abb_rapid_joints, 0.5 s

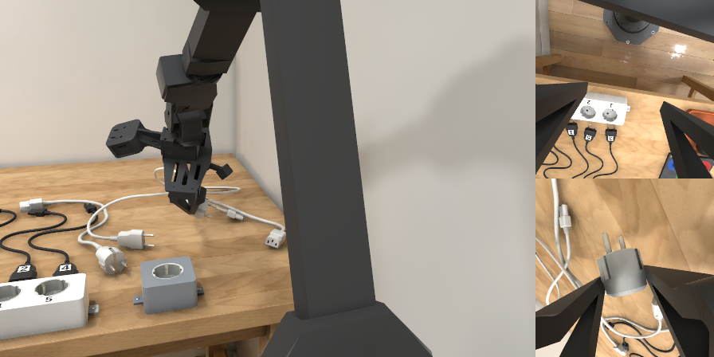R joints 8 22 96 -7 35 -66, 581 -408 91, 46 0 -89, -87 19 -45, 36. L joints 64 39 38 2 104 65, 285 -3 220, -3 0 -100, -1 100 0, 66. Camera -122 -383 369, 92 -20 -33, -20 -98 2
T_ROB_R: MoveAbsJ [8.3,22.3,96.2,-6.8,34.7,-65.9], vmax, fine, tool0;
T_ROB_R: g_MoveTo 35.5;
T_ROB_L: MoveAbsJ [63.9,39.2,37.6,1.7,104.3,64.6], vmax, fine, tool0;
T_ROB_L: g_MoveTo 66.0;

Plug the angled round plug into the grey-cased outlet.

T_ROB_R: MoveAbsJ [2.2,14.9,106.8,30.3,34.3,-93.6], vmax, fine, tool0;
T_ROB_R: g_MoveTo 30.7;
